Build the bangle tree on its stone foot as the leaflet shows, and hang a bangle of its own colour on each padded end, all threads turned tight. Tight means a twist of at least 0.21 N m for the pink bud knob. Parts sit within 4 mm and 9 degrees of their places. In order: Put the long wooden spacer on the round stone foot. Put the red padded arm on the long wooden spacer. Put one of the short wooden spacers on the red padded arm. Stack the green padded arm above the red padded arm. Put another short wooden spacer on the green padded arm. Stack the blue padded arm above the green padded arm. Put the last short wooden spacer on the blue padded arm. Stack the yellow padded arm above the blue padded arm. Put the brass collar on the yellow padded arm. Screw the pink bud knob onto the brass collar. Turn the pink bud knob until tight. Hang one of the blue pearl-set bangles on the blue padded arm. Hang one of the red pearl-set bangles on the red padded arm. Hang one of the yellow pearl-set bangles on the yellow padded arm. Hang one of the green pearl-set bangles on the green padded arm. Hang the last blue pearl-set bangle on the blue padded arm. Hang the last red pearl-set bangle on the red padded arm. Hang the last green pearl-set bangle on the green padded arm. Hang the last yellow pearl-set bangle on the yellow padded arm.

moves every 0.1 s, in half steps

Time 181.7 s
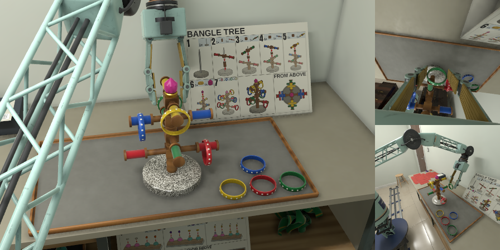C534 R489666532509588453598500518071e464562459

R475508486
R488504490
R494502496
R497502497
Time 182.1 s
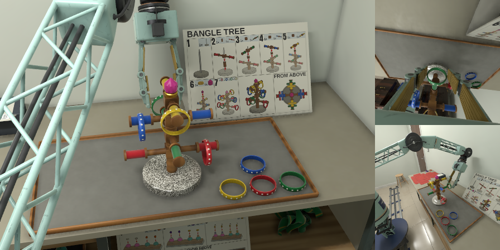C534 R485667530510585449598500519071e462564460

hold
hold
hold
hold
R501500491
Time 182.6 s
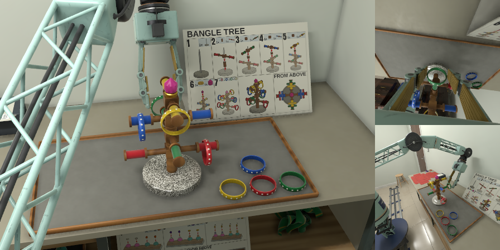C534 R485667530509585449598500519071e462564460

R503500480
R506502466
R508504454500500500500
R510506452
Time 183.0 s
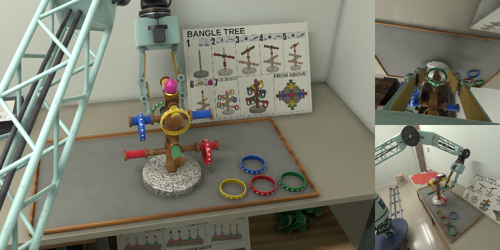C534 R487668522510585448598500519071e463555457

R508510459
R505512473
R501512487
R501508497
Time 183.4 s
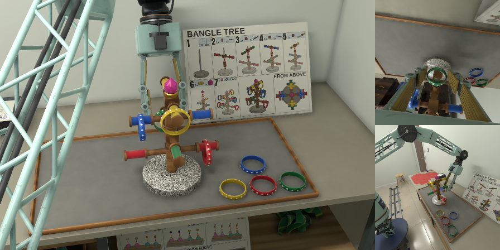C534 R487670517510585449598500519071e463548454

R502506499500500500515
hold
hold
hold
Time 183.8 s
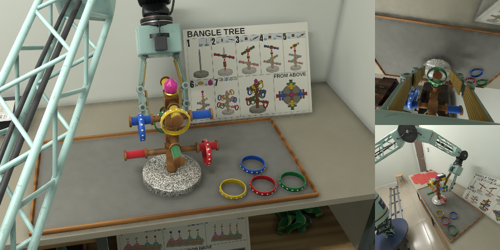C534 R488671517510585449598500519086e464549454

hold
hold
R498490505
R499476513
R499458526
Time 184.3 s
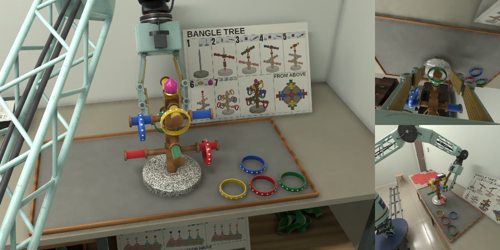C534 R487668518510585449598500519087e463549454

R504448535
R522446537
R544454533499500498496
R570472521500498500500
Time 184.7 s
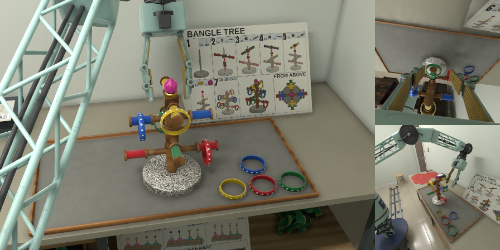C534 R492657526510586449598500519086e465553456

R585490509502494499500
R598508493504490499500
R602524481503488497500
R600538471500486496500
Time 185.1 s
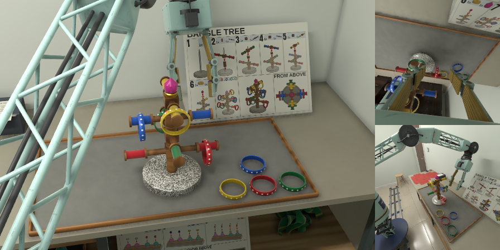C534 R511658525513586451597500524082e475555455

R596544466498484494500
R590550460493482494500
R586556455490482495500
R581562455485480495500
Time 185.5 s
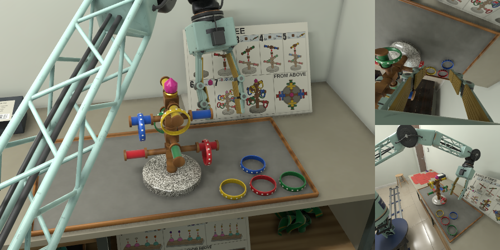C534 R531668517520584449594499535082e483557453

R577562454485482495500
R564558461490488495500
R554546467494492496500
R537534478
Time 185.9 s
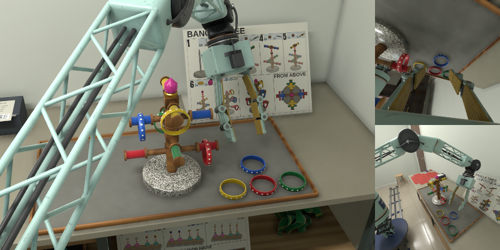C534 R545680509526579444590501543082e490563454

R521520488
R509508495
hold
hold
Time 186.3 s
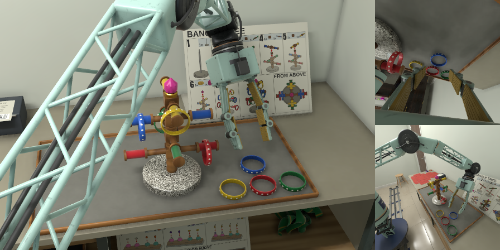C534 R548683507527579444590500544082e491564453

R500500500
hold
hold
hold
R501506497
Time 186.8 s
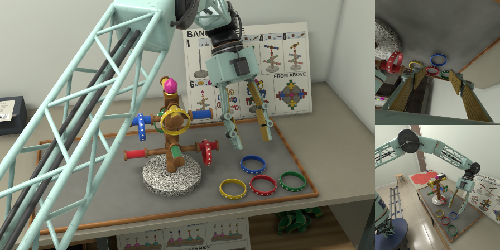C534 R548683507527579445590500544083e491563453

R502516495
R507534489
R508546486
R509550484
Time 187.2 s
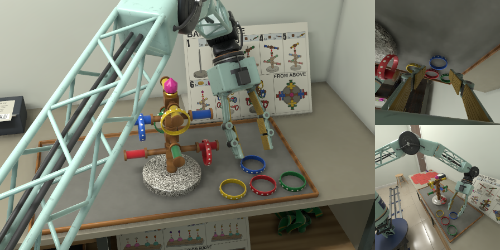C534 R549690504527579444590500544083e492566454

R508544486
R505532490
R502520495
R501508497
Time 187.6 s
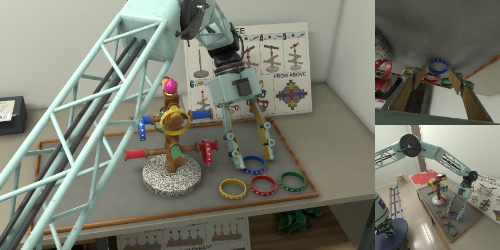C534 R550697502527579444590500544082e493569454

hold
hold
R500500500500500500479
hold
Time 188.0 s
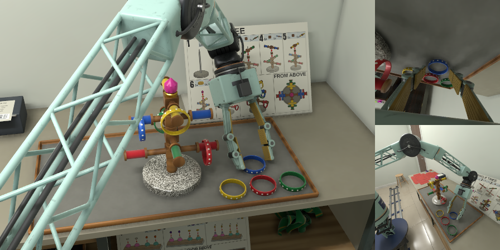C534 R550697502527579444590500544082e493569454

hold
hold
hold
hold
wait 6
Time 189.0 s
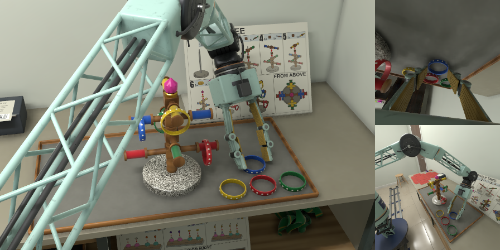C534 R550697502527579444590500544071e494569454

R500488500
R500476500
R498462501502498506500
R496458501504496511500
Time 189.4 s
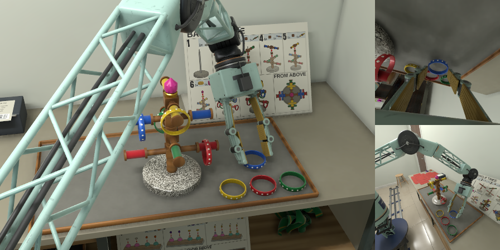C534 R550691502526580446589502545071e493565453

R494458500508492521500
R491462499511488528500
R493466498512486532500
R491468499511484534500
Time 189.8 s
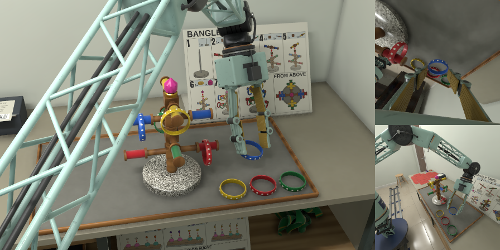C534 R548683502516587453583514554071e496553447

R491468499511484534500
R489470500513484534500
R491470499513484534500
R491472499513482534500
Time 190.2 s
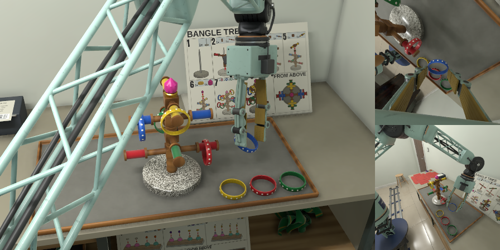C534 R546677502500592462570528566071e502544441

R489474498513482534500
R488474496513482534500
R489474498513482534500
R489474498515482533500
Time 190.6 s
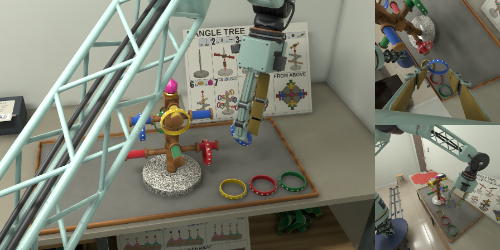C534 R544671502484594469552535578071e508539435

R487476499515482533500
R486478497515482533500
R488480496515482533500
R488480496515482533500
